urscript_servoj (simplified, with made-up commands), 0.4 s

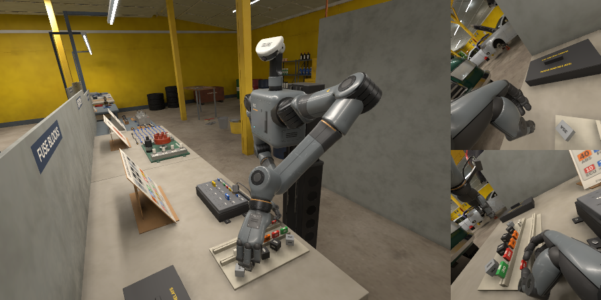R joints -8 -1 -79 85 -47 -28 125, 226 325 32, -15 88 -44, 98 9 -15, 5, tips 17 29 108, 25 59 109, 6 44 68, -13 42 60. L joints 57 119 -104 125 30 -41 111, 414 548 122, 1 0 -100, -64 -77 0, 20, tips 16 -28 124, 25 -65 125, 6 -65 125, -13 -41 67. Torso joints 706. Base. Camera 587 1027 626, -24 -91 -33, -96 28 -6
right: servoj([-0.1419, -0.0230, -1.3831, 1.4777, -0.8237, -0.4819, 2.1899])
right: rq_move(241)
right: set_thumb([0.017, 0.029, 0.108])
right: set_index([0.025, 0.059, 0.109])
right: set_middle([0.006, 0.044, 0.068])
right: set_ring([-0.013, 0.042, 0.060])
left: servoj([0.9982, 2.0727, -1.8076, 2.1795, 0.5273, -0.7174, 1.9301])
left: rq_move(202)
left: set_thumb([0.016, -0.028, 0.124])
left: set_index([0.025, -0.065, 0.125])
left: set_middle([0.006, -0.065, 0.125])
left: set_ring([-0.013, -0.041, 0.067])
set_torso([0.706])
set_base([0.000, 0.000, 0.0000])

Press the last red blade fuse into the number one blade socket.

right: servoj([-0.1443, -0.0246, -1.3787, 1.4689, -0.8310, -0.4735, 2.1950])
right: rq_move(249)
right: set_thumb([0.017, 0.032, 0.107])
right: set_index([0.025, 0.056, 0.108])
right: set_middle([0.006, 0.044, 0.067])
right: set_ring([-0.014, 0.042, 0.060])
left: set_thumb([0.017, -0.029, 0.124])
left: set_index([0.025, -0.066, 0.125])
